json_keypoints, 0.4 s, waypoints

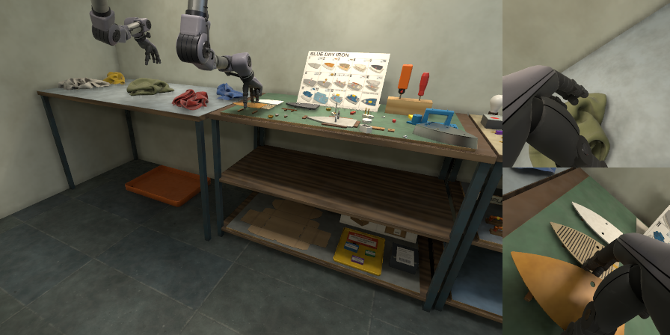R 370 -256 837, 0 0 -100, 98 -18 0, 82, tips 15 -1 126, 25 95 127, 5 96 125, -12 41 58, -27 38 53. L 592 425 985, 0 0 -100, -100 0 0, 96, tips 15 12 123, 26 -105 124, 5 -106 125, -16 -106 122, -40 -102 103. Base. Camera -929 -660 1141, 86 26 -43, 29 -96 1
{"right": {"points": [370.3, -256.1, 957.2, 320.2, -246.6, 837.2, 420.4, -265.1, 837.2], "thumb": [15.0, -1.4, 125.7], "index": [24.8, 94.8, 127.5], "middle": [5.0, 96.1, 125.4], "ring": [-11.5, 40.6, 57.7], "little": [-27.3, 38.2, 53.3]}, "left": {"points": [592.2, 424.8, 1104.6, 534.2, 424.8, 984.6, 650.2, 424.8, 984.6], "thumb": [15.0, 12.0, 123.1], "index": [25.9, -105.4, 124.4], "middle": [5.0, -106.2, 125.3], "ring": [-16.1, -106.3, 121.7], "little": [-39.7, -102.0, 103.2]}, "base": [0.0, 0.0, 0.000]}

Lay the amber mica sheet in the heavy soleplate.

{"right": {"points": [370.4, -256.0, 959.2, 327.5, -247.9, 839.2, 413.4, -263.7, 839.2], "thumb": [15.0, 7.2, 126.8], "index": [25.9, 95.3, 127.3], "middle": [5.0, 89.0, 125.4], "ring": [-11.5, 41.4, 56.5], "little": [-27.3, 39.4, 51.1]}, "left": {"points": [592.2, 424.8, 1104.7, 534.2, 424.8, 984.7, 650.2, 424.8, 984.7]}, "base": [0.0, 0.1, 0.000]}
